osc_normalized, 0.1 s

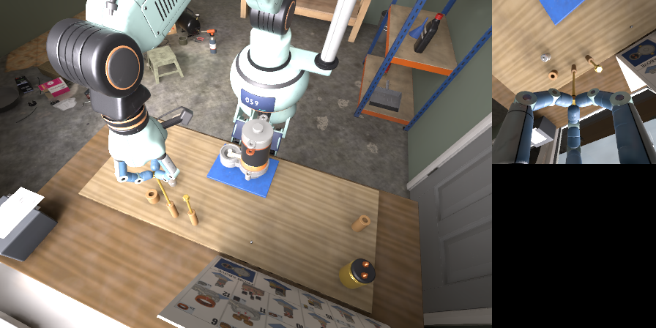R 599 -43 1019, 1 0 -100, 90 44 0, 6, tips 0 -11 132, 9 5 132, -10 5 132. Base. Camera 782 206 1438, -54 -17 -82, -36 93 4

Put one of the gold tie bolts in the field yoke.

[-0.042, 0.043, 0.080, 0.000, -0.001, 0.171, 1.00, 0.000, 0.000, 0.000, 0.000, 0.000, 0.000, 0.000, 0.000, 0.000, 0.000, 0.000, 0.000]
